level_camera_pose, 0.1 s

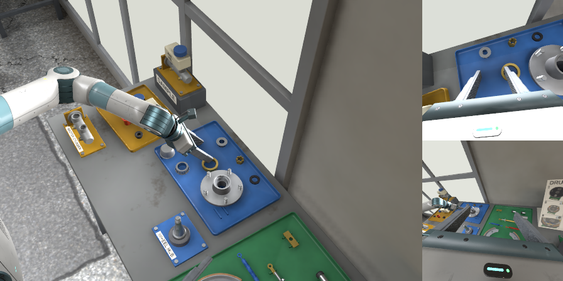R 46 779 289, 47 43 77, 71 35 -62, 128. L -13 1105 882, 52 82 23, 41 0 -91, 68. Camera 1130, 1 77 64, 100 -1 0
R512695322547543577571535438128 L497776471552582523541500409068

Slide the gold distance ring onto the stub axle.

L499773466553582519534500406062
